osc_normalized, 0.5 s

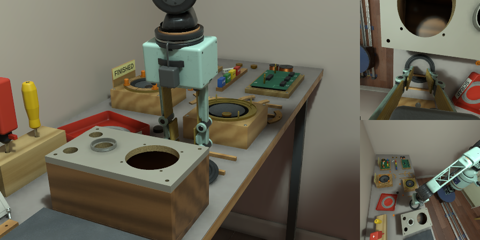R 980 255 908, 0 -10 -99, 100 0 0, 46. Camera 614 1003 1316, 42 -83 -38, -90 -45 -2

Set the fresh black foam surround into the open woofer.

[-0.006, -0.025, -0.149, 0.006, 0.012, 0.000, 0.48]
